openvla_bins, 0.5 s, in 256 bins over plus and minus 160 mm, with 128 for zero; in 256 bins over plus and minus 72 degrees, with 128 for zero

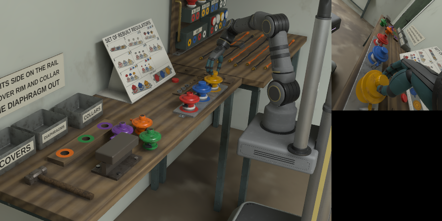R 222 -179 2176, -4 90 43, -80 23 -56, 26, tips 13 20 104, 20 58 105, 5 59 105. Base. Camera 850, 4 -90 -42

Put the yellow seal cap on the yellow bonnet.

127 130 129 128 139 134 36 128 128 128 128 128 128 128 128 128 128 128 128
